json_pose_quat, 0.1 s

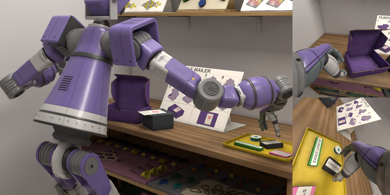R 423 -578 73, 19 -14 -97, 59 81 0, 78, tips 14 0 125, 24 93 125, 6 93 125, -10 40 66. L 356 341 133, 15 -56 -82, -96 -27 0, 31, tips 15 -24 125, 24 -70 126, 6 -70 125, -10 -40 66. Base. Camera -1154 -1120 524, 79 58 -19, 59 -81 0
{"right": {"position": [0.423, -0.578, 0.073], "rotation": [0.114, 0.310, 0.943, -0.037], "gripper": 0.078, "thumb": [0.014, 0.000, 0.125], "index": [0.024, 0.093, 0.125], "middle": [0.006, 0.093, 0.125], "ring": [-0.010, 0.040, 0.066]}, "left": {"position": [0.356, 0.341, 0.133], "rotation": [0.184, 0.759, -0.577, 0.239], "gripper": 0.031, "thumb": [0.015, -0.024, 0.125], "index": [0.024, -0.070, 0.126], "middle": [0.006, -0.070, 0.125], "ring": [-0.010, -0.040, 0.066]}, "base": [0.000, 0.000, 0.000]}

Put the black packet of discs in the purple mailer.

{"right": {"position": [0.423, -0.577, 0.066], "rotation": [0.114, 0.309, 0.943, -0.038], "thumb": [0.015, 0.000, 0.125], "index": [0.024, 0.094, 0.125], "middle": [0.006, 0.094, 0.125], "ring": [-0.010, 0.040, 0.065]}, "left": {"thumb": [0.015, -0.024, 0.124], "index": [0.024, -0.071, 0.126]}}
